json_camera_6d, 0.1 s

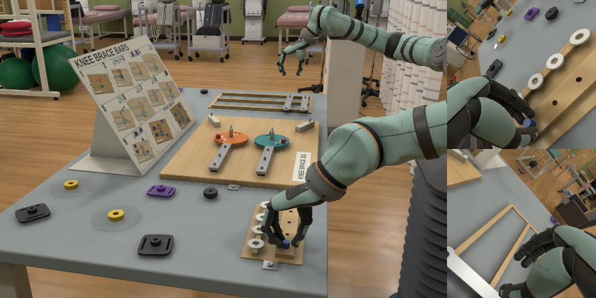R 229 -260 1479, 1 93 37, -97 -7 21, 34, tips 12 16 104, 18 62 105, 3 63 105. L 105 149 716, 1 93 38, 98 7 -20, 11, tips 12 -27 104, 20 -49 106, 5 -51 105. Base. Camera 432, -1 -93 -37
{"right": {"position": [0.229, -0.260, 1.479], "rotation": [-0.223, 0.364, -0.904, -0.975, -0.071, 0.212], "gripper": 0.034, "thumb": [0.012, 0.016, 0.104], "index": [0.018, 0.062, 0.105], "middle": [0.003, 0.063, 0.105]}, "left": {"position": [0.105, 0.149, 0.716], "rotation": [0.214, -0.371, 0.903, 0.977, 0.068, -0.204], "gripper": 0.011, "thumb": [0.012, -0.027, 0.104], "index": [0.020, -0.049, 0.106], "middle": [0.005, -0.051, 0.105]}, "base": [0.000, 0.000, 0.000]}

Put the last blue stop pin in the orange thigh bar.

{"right": {"position": [0.229, -0.260, 1.479], "rotation": [-0.223, 0.364, -0.904, -0.975, -0.071, 0.212], "gripper": 0.034, "thumb": [0.012, 0.016, 0.104], "index": [0.018, 0.062, 0.105], "middle": [0.003, 0.063, 0.105]}, "left": {"position": [0.105, 0.149, 0.716], "rotation": [0.214, -0.370, 0.904, 0.977, 0.068, -0.204], "gripper": 0.004, "thumb": [0.012, -0.029, 0.104], "index": [0.020, -0.043, 0.105], "middle": [0.005, -0.047, 0.105]}, "base": [0.000, 0.000, 0.000]}
